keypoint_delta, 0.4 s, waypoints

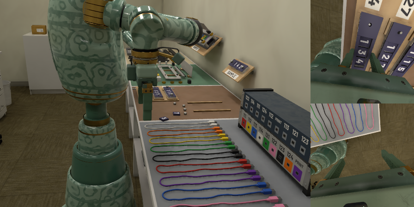R -21 268 702, 0 100 0, 15 0 -99, 110. L -53 515 1655, 1 100 0, 99 -1 14, 47. Base. Camera 557, 1 34 94, 100 -3 0

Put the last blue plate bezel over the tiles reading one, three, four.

R500500500 L500511500491499498507499500 B500500500
